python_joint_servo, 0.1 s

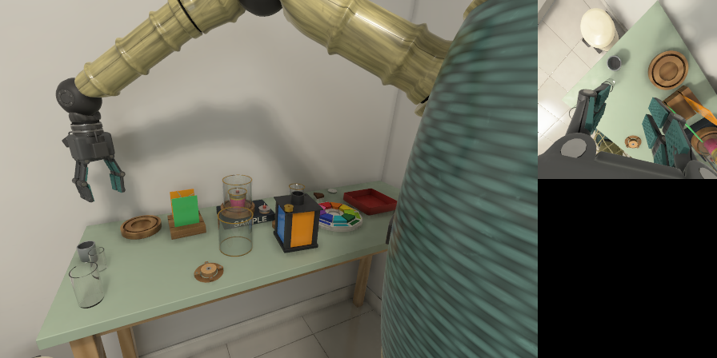R joints 123 -9 25 67 -18 -60 31, 876 86 203, -5 -1 -100, -1 -100 1, 64. Torso joints 664. Base. Camera 167 350 474, 53 -77 -35, -82 -57 2
arm.servo_j([2.140, -0.158, 0.434, 1.173, -0.312, -1.054, 0.546])
arm.gripper.move(0.064)
torso.move(0.664)
base.move(0.000, 0.000, 0.000)

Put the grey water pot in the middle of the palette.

arm.servo_j([2.040, -0.216, 0.430, 1.035, -0.327, -1.050, 0.512])
